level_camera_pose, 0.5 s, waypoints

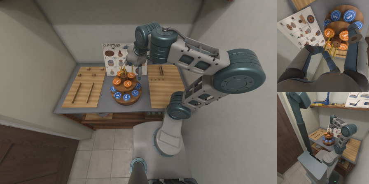R -37 378 458, -27 84 48, -88 0 -48, 1, tips 0 -9 158, 103 0 153, 0 11 158, -102 0 153. Base. Camera 730, 0 84 55, 100 0 0
R491594365473584548412500452001t500500500i500500500m500500500r500500500 B500500500

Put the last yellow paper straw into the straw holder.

R476592360473584548412500452000t500505497m500491495
